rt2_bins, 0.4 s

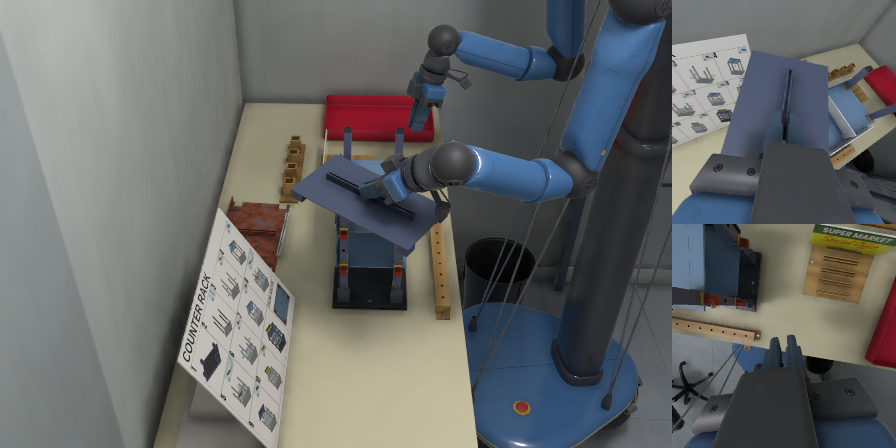R 369 -187 242, 25 5 -97, 21 -98 0, 11. L 542 229 360, 57 -55 -62, -68 -74 3, 10. Base. Camera 717 1419 1246, -7 -77 -63, -100 10 0

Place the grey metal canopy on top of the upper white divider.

0 128 128 128 128 128 128 226 121 86 129 134 130 70 254 128 128 128
